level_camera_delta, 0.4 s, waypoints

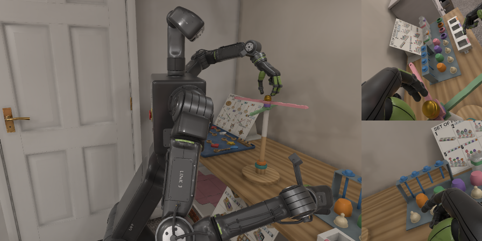R 391 412 662, 7 49 87, 100 -4 -6, 47, tips 15 4 125, 16 89 126, 6 43 74, -10 40 66, -21 39 60. L 393 165 1079, 1 100 -1, -65 1 76, 38, tips 15 -20 124, 24 -74 125, 6 -73 126, -10 -40 66, -21 -39 59. Base. Camera 1383, 0 27 96, 100 0 0

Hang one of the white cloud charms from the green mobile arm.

R500500499500500500499t500500500i500500500m500500500r500500499l500500500 L483393483467535487499t500500500i500499500m500500500r500500500l500500500 B500500500
